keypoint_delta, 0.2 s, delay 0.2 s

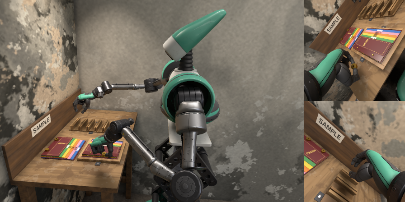R -414 501 1108, -33 94 -5, -93 -34 -13, 21, tips 15 29 125, 24 65 125, 6 65 125, -10 40 66, -21 39 60. L -187 561 750, 0 100 1, 87 0 -49, 7, tips 18 -31 106, 18 -61 108, 6 -44 63, -10 -42 56, -22 -41 51. Base. Camera 1500, 2 35 94, 100 -6 0

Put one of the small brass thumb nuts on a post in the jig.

R500500500504502501496499500t500500500i500500500m500500500r500500500l500500500 L463488532497500507504500490t500498498i501505497m500500500r500499499l500500500 B500500500
